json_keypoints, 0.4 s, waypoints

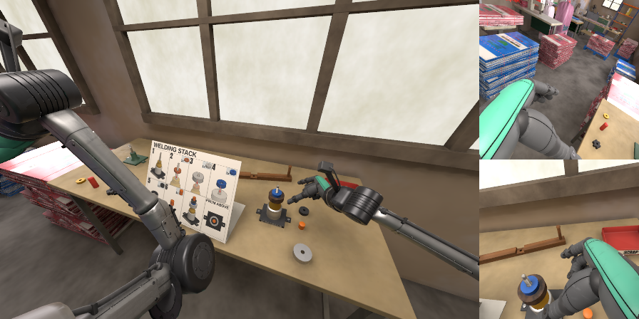R 553 -113 171, 31 65 -70, 91 -42 1, 65, tips 15 -8 124, 15 101 125, 7 43 74, -10 40 66, -21 39 59. L 345 475 425, 60 52 -60, 65 -76 0, 96, tips 15 12 123, 21 -106 124, 4 -106 125, -13 -107 122, -28 -104 102. Base. Camera 125 14 566, 83 14 -54, 15 -99 -1
{"right": {"points": [515.9, -190.1, 255.3, 514.1, -94.8, 171.1, 591.1, -130.6, 171.7], "thumb": [15.2, -7.8, 124.3], "index": [15.3, 101.0, 125.3], "middle": [6.5, 43.2, 74.3], "ring": [-9.7, 39.9, 65.8], "little": [-21.5, 39.3, 59.2]}, "left": {"points": [272.2, 412.7, 496.9, 382.7, 431.7, 424.9, 306.8, 519.3, 424.9], "thumb": [15.0, 12.0, 123.1], "index": [21.1, -105.7, 124.2], "middle": [4.0, -106.2, 125.3], "ring": [-12.6, -106.9, 121.5], "little": [-28.1, -104.4, 102.2]}, "base": [0.0, 0.0, 0.000]}

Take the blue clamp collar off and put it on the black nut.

{"right": {"points": [495.8, -183.5, 235.0, 511.2, -75.4, 169.6, 584.0, -119.4, 169.3], "thumb": [15.0, -8.5, 124.5], "index": [15.3, 101.0, 125.4], "middle": [6.6, 43.5, 73.9], "ring": [-9.7, 40.3, 65.9], "little": [-20.9, 38.8, 59.6]}, "left": {"points": [272.4, 412.7, 496.8, 383.0, 431.8, 424.8, 307.0, 519.4, 424.8]}, "base": [-0.1, 0.1, 0.000]}
